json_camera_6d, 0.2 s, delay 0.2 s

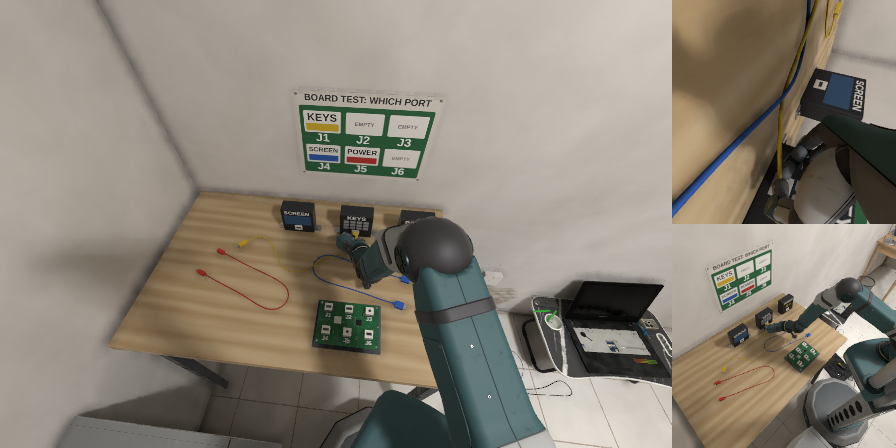R 67 47 945, 39 -24 89, -90 -32 31, 0, tips 18 36 106, 20 50 104, 7 44 69. Base. Head 38 51. Camera 783, 0 -64 -77
{"arm": {"position": [0.067, 0.047, 0.945], "rotation": [-0.215, 0.915, 0.341, -0.895, -0.324, 0.305], "gripper": 0.000, "thumb": [0.018, 0.036, 0.106], "index": [0.020, 0.050, 0.104], "middle": [0.007, 0.044, 0.069]}, "base": [0.000, 0.000, 0.000], "head": [0.662, 0.883]}

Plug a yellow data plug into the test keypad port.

{"arm": {"position": [0.067, 0.048, 0.944], "rotation": [-0.217, 0.914, 0.341, -0.894, -0.327, 0.306], "gripper": 0.018, "thumb": [0.017, 0.025, 0.107], "index": [0.017, 0.074, 0.108], "middle": [0.007, 0.045, 0.073]}, "base": [0.000, 0.000, -0.001], "head": [0.662, 0.883]}
